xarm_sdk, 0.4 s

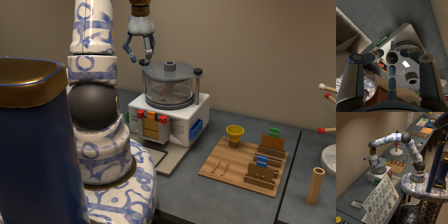R 527 38 266, -1 1 -100, 14 -99 -1, 44, tips 0 -29 147, 26 15 146, -26 16 147. Base. Camera -509 -299 654, 85 21 -48, 23 -97 -2
arm.set_servo_cartesian([527.3, 38.1, 265.6, -179.5, 0.3, 8.0])
arm.set_gripper_position(265)
arm.move_thumb(0.0, -29.4, 146.6)
arm.move_index(25.9, 14.9, 146.4)
arm.move_middle(-26.5, 16.4, 146.5)
base.move(0.0, 0.0, 0.0)

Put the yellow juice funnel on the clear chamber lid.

arm.set_servo_cartesian([514.2, -1.0, 303.0, -179.6, 0.2, 24.1])
arm.set_gripper_position(416)
arm.move_thumb(0.0, -42.1, 146.6)
arm.move_index(36.5, 21.3, 146.5)
arm.move_middle(-37.0, 21.3, 146.5)
base.move(0.1, 0.0, 0.0)
